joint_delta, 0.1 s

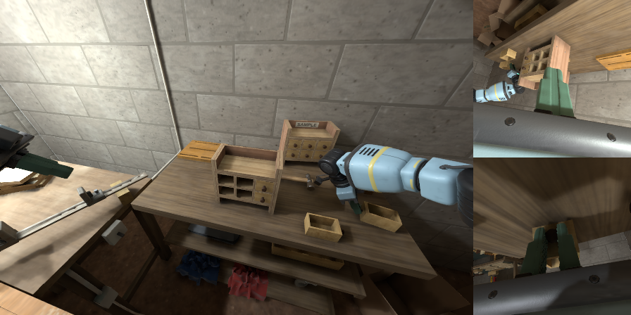R joints 120 35 -122 63 85 -96 146, 561 -446 852, -30 -54 -79, 88 -48 0, 14. L joints 72 63 -7 100 108 -100 -36, 478 373 1105, 26 -66 -71, 93 36 0, 0. Torso joints 405. Base. Head -1 35. Camera 203 -2 1328, 82 -2 -57, -2 -100 0

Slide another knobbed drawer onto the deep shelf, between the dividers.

R533514511528501467500486 L499500500500500500500500 B500500500
